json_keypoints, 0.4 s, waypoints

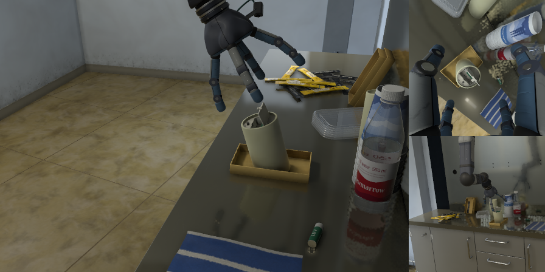R 304 16 182, 55 -1 -83, 14 -99 10, 150, tips 0 -85 147, 87 0 146, 0 86 147, -87 0 146. Base. Camera 426 -739 453, -26 85 -45, 96 29 -2
{"arm": {"points": [237.1, 17.0, 282.1, 292.1, 100.1, 174.0, 315.2, -67.6, 190.6], "thumb": [0.0, -84.6, 147.1], "index": [87.0, 0.0, 145.8], "middle": [0.1, 85.9, 146.6], "ring": [-87.0, -0.1, 146.0]}, "base": [0.0, 0.0, 0.000]}

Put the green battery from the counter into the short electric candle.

{"arm": {"points": [241.5, 11.9, 282.5, 300.0, 90.8, 175.7, 315.1, -70.8, 188.8], "thumb": [0.0, -76.9, 146.8], "index": [79.1, 0.0, 146.2], "middle": [0.1, 79.3, 146.6], "ring": [-79.3, 0.0, 146.3]}, "base": [-0.3, -0.5, 0.000]}
